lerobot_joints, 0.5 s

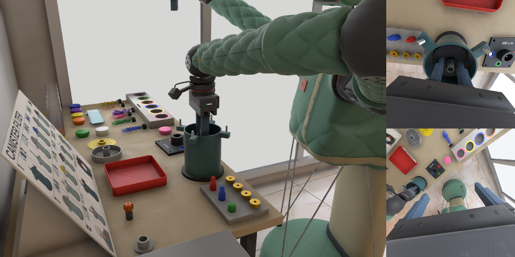R joints 127 40 -88 107 -55 105 -104, 609 -123 459, 0 0 -100, -9 -100 0, 110. L joints 124 53 -118 133 105 -77 83, 557 201 121, 0 0 -100, 18 -98 0, 31. Torso joints 465. Base. Camera 674 1056 481, -10 -92 -37, -99 11 -1
{"right_j1.pos": 127.1, "right_j2.pos": 40.5, "right_j3.pos": -88.4, "right_j4.pos": 106.6, "right_j5.pos": -55.1, "right_j6.pos": 105.0, "right_j7.pos": -103.8, "right_grip.pos": 100, "left_j1.pos": 124.2, "left_j2.pos": 53.2, "left_j3.pos": -118.3, "left_j4.pos": 132.6, "left_j5.pos": 104.6, "left_j6.pos": -76.9, "left_j7.pos": 82.9, "left_grip.pos": 28, "t1.pos": 464.8, "forward.pos": 0.0, "left.pos": 0.0, "turn_left.pos": 0.0}

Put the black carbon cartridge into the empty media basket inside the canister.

{"right_j1.pos": 127.1, "right_j2.pos": 40.5, "right_j3.pos": -88.4, "right_j4.pos": 106.6, "right_j5.pos": -55.1, "right_j6.pos": 105.0, "right_j7.pos": -103.8, "right_grip.pos": 100, "left_j1.pos": 123.2, "left_j2.pos": 53.2, "left_j3.pos": -118.7, "left_j4.pos": 132.9, "left_j5.pos": 103.3, "left_j6.pos": -76.2, "left_j7.pos": 83.3, "left_grip.pos": 24, "t1.pos": 464.8, "forward.pos": 0.0, "left.pos": 0.0, "turn_left.pos": 0.0}
